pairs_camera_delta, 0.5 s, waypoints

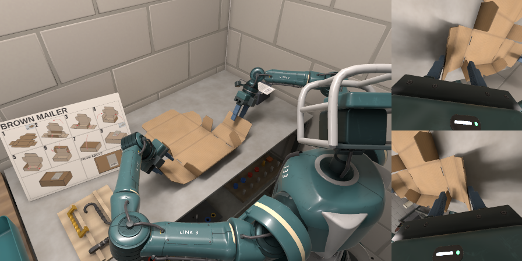R 189 -59 1169, -36 87 35, 65 -4 76, 51. L -115 128 961, 36 42 83, 63 -77 11, 54. Base. Camera 825, 0 -74 -67

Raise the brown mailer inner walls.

R: position x=+1 y=-7 z=-4 rotation rx=-0.9 ry=-0.5 rz=+0.5 grip=-51 | L: position x=-1 y=-6 z=-7 rotation rx=+0.4 ry=+0.3 rz=-0.4 grip=-54
